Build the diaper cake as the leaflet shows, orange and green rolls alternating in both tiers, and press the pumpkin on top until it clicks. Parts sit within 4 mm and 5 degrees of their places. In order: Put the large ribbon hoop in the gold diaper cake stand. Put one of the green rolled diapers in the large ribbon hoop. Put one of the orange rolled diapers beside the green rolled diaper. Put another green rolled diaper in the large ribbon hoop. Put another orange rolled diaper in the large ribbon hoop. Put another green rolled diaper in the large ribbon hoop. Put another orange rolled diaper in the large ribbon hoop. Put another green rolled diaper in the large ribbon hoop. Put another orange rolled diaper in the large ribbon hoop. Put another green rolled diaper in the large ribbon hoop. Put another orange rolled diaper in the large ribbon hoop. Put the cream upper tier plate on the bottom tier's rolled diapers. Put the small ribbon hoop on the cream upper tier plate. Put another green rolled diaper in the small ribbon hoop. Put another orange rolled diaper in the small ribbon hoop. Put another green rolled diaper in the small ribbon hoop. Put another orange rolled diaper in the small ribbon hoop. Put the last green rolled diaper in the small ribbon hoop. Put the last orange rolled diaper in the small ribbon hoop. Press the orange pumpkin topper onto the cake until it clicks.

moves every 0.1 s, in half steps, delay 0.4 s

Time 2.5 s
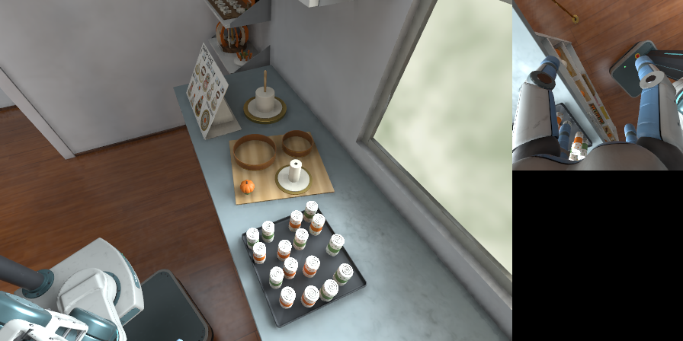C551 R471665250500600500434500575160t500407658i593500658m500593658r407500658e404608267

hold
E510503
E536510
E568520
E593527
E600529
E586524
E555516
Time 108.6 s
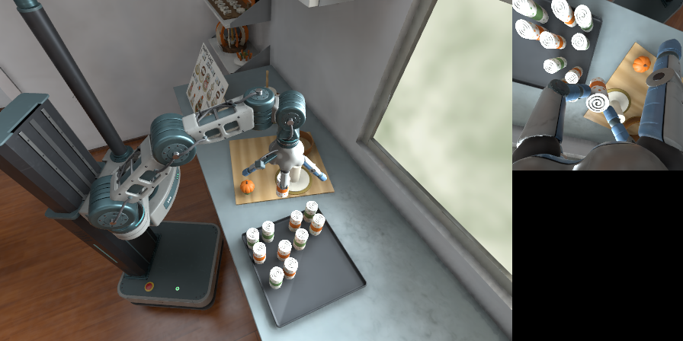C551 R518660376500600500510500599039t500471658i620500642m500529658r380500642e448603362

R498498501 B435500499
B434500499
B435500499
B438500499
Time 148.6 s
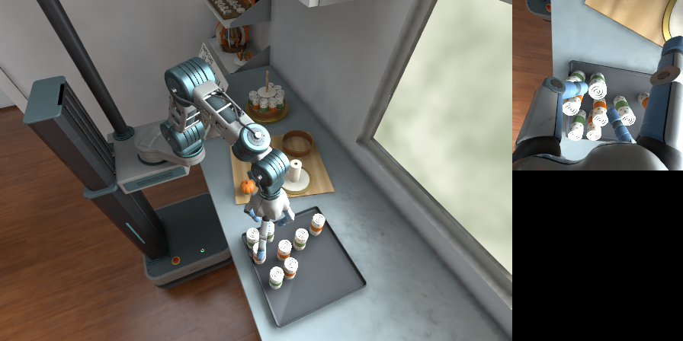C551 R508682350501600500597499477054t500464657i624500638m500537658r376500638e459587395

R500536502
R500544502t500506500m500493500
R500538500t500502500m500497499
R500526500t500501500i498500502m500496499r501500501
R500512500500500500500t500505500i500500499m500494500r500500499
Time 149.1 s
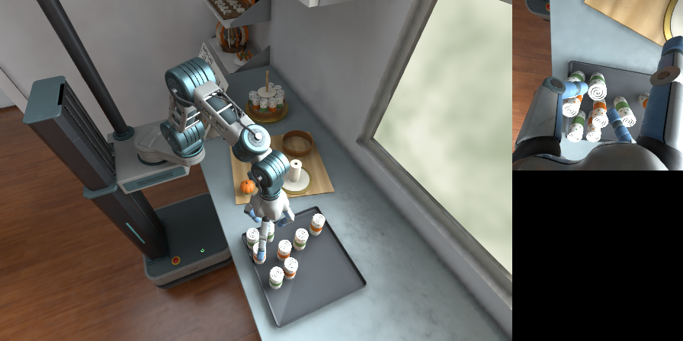C551 R508684350501600500597499477054t500464657i624500638m500537658r376500638e460587395

Rt500505500i500500499m500496500
R500500500t500505500i501500499m500496500r499500499
Rt500501500m500499500
Ri499500501m500497499r501500501
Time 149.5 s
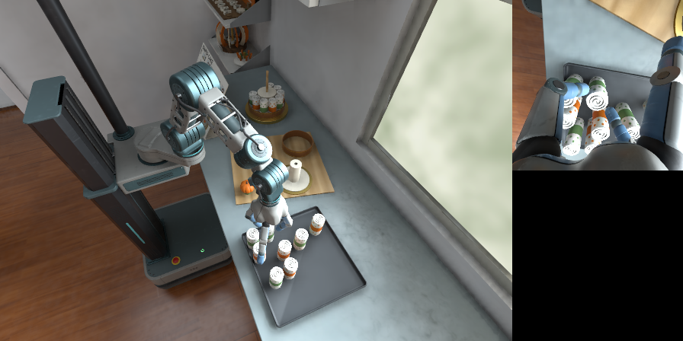C551 R508691350500600500597499477047t500466657i624500638m500533657r376500638e462589393

R500492500t500502499i496500503m500496499r504500504
R500478500i496500504r505500504
R500454500m500497499r504500504
R500426500i497500503
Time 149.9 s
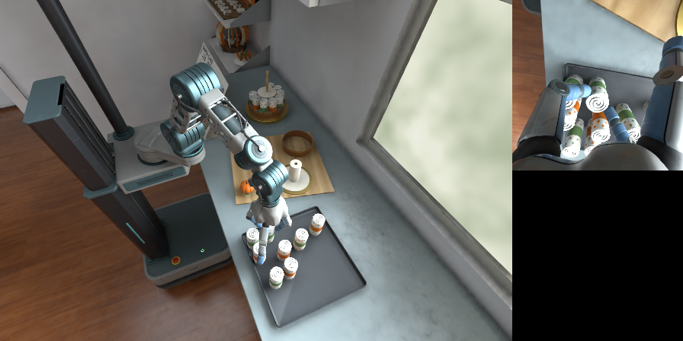C551 R508692350500600500597500477040t500471658i624500638m500529658r376500638e462589393

R500404500r502500501
R500394500i500500499r500500499
R500404512i501500499r501500500
R499426530502496502500i499500500
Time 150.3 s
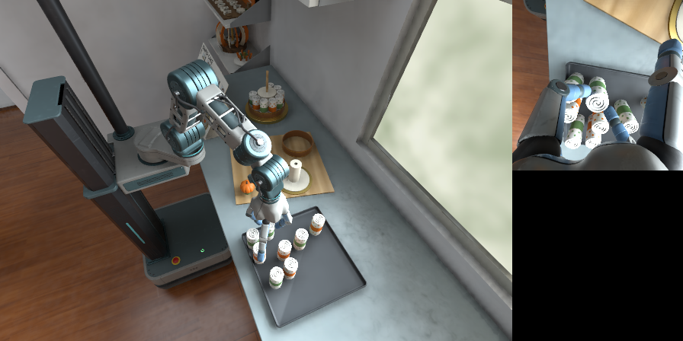C551 R508685350500600500597500477039t500471657i620500641m500529658r380500642e461588394

R497454558502490502500
R497478587500484500500
R496492605500482500500
R495496613500482500500
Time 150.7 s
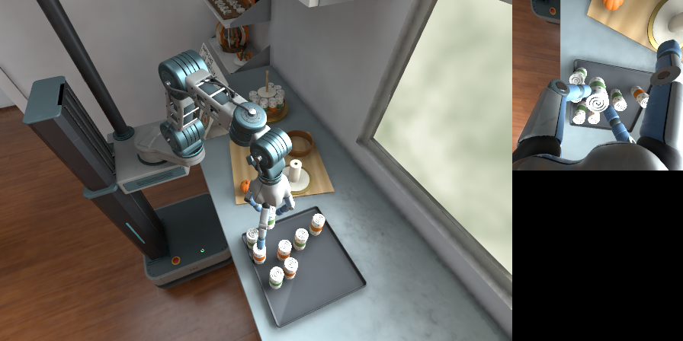C551 R508665352501600499597499477039t500471657i620500642m500529658r382500642e456585399

R495498611502482502500
R495498611502480502500
R497498611502480500500
R496496613502480500500
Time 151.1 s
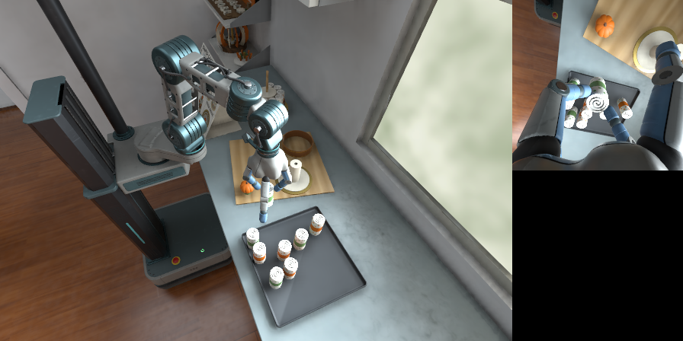C551 R507660370501600499599499488039t500471657i618500643m500529658r382500643e450581411

R495496613502482500500
R495498611500482502500
R495498611500480502500
R497496611502480500500
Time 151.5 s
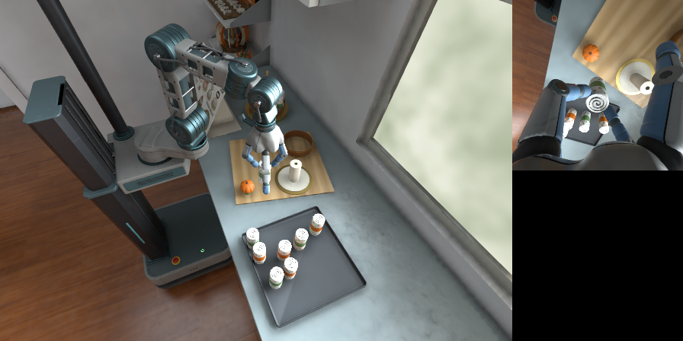C551 R505660394501600500600499503039t500471657i618500643m500529658r382500643e443579424

R497496611502482500500
R495498611502480500500
R495498613502480500500
R495498611502480500500
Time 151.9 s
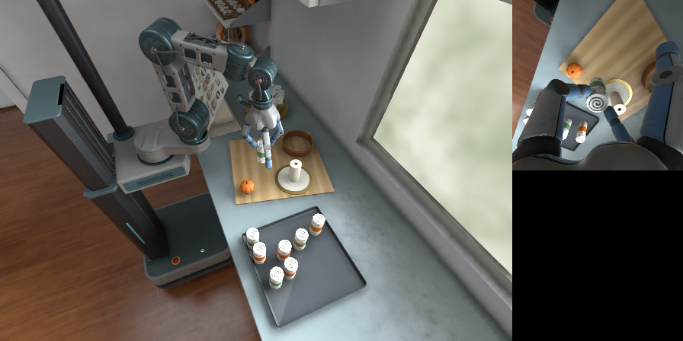C551 R504659418500600499599500517039t500471657i618500643m500529658r382500643e436579434

R495496611500482500500
R497496611500482500500
R497498611502480500500
R495498611502480500500
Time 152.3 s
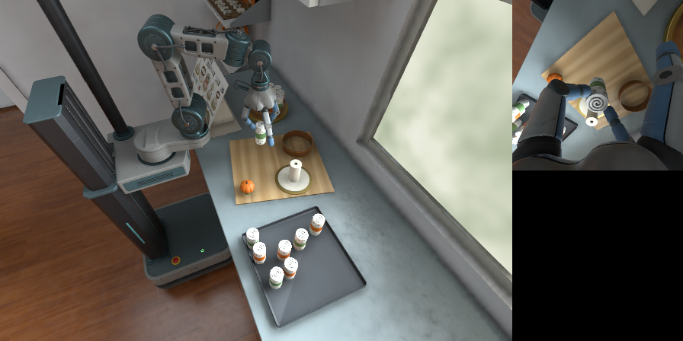C551 R503659441500600500595500530039t500471657i618500643m500529658r382500643e432580440

R495498611502480500500
R495498611502482500500
R497498611502482500500
R499498611500480500500
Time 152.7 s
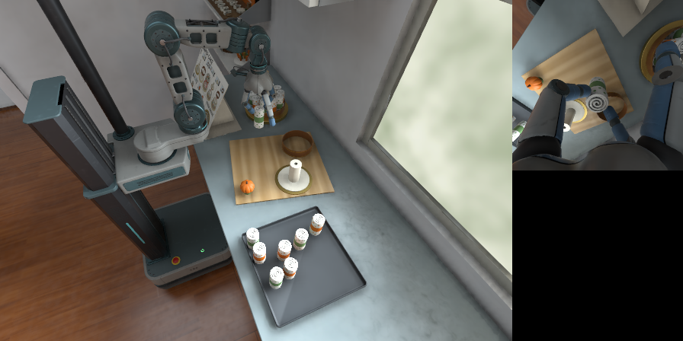C551 R502658465500600499590500543039t500471657i618500643m500529658r382500643e433579446

R499498611500480498500
R499498611502480498500
R501498609502480500500
R503498610502482500500
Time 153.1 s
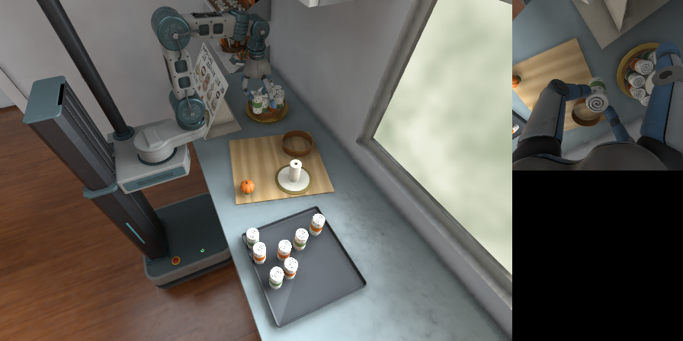C551 R500657488499600499583501555039t500471657i618500643m500529658r382500643e437579454

R505500612502482498500
R507500610502480498500
R511502609502480498500
R517506608500482500500
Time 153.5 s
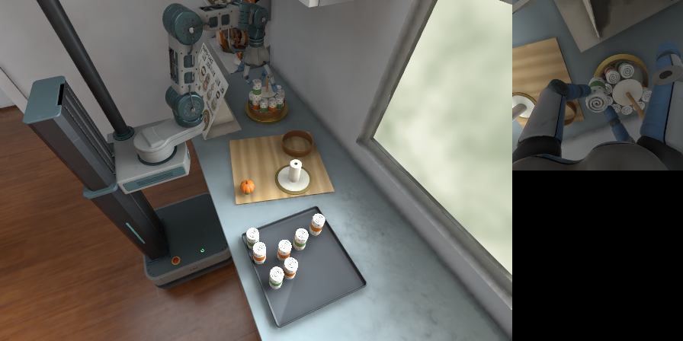C551 R500657512499600499575501567039t500471657i618500643m500529658r382500643e444581466

R518510594500484500500
R519514572502486498500
R516526543
R510550516502496498500
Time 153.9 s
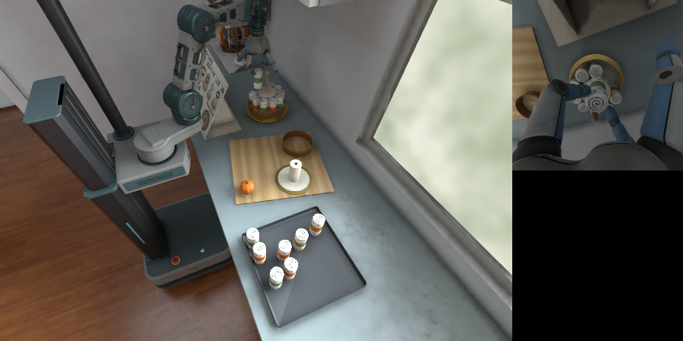C551 R502657535500600499565501576039t500471657i618500643m500529658r382500643e451587482

R506558503
R502550498
R500530498
hold
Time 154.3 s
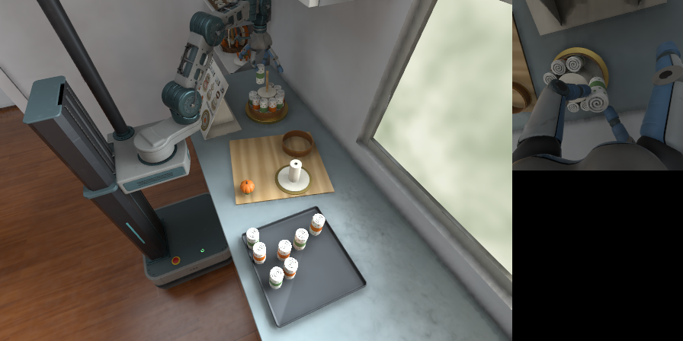C551 R505662549500600499558501581039t500471657i618500643m500529658r382500643e457596495

hold
hold
R500500500
hold
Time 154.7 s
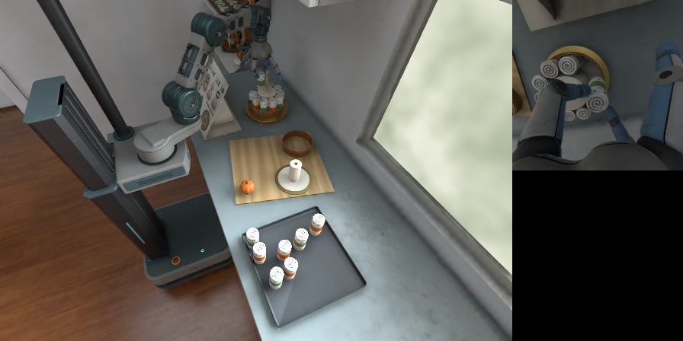C551 R505671549500600500558500582039t500471657i618500643m500529658r382500643e458597495

hold
R502510498
R505522495
R505538495500502498500
R505550497
R502554500
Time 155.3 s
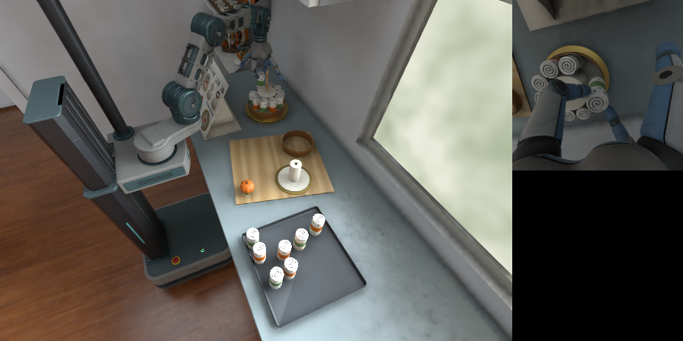C551 R505671549500600500558500582039t500471657i618500643m500529658r382500643e458597495

R500548500
R498536500
R500522500t500501500
Rm500499500
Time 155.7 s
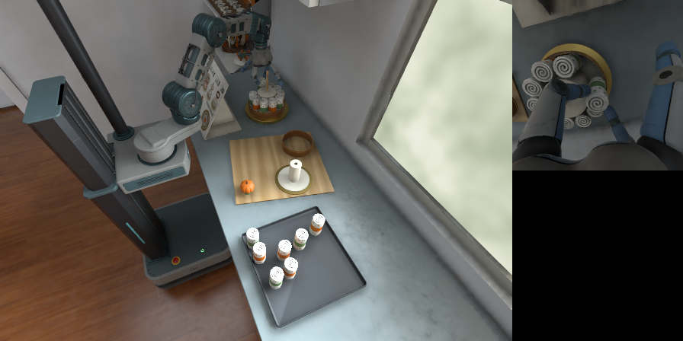C551 R506680548501600500558499581039t500471657i618500643m500529658r382500643e459598495

Rt500499500m500501500
Rt500497500m500504500
Rm500503500
R500500500i501500499r499500500
